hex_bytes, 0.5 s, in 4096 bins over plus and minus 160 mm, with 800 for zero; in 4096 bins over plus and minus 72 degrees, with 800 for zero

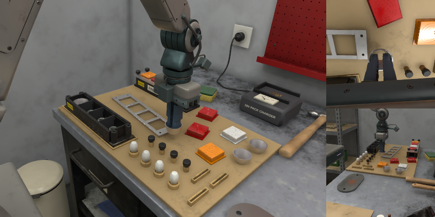R 44 347 565, 1 100 0, 68 0 -73, 8. Base. Camera 415, 2 48 88, 100 -5 0

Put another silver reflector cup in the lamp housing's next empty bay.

5F0348726800800800E8B800800800
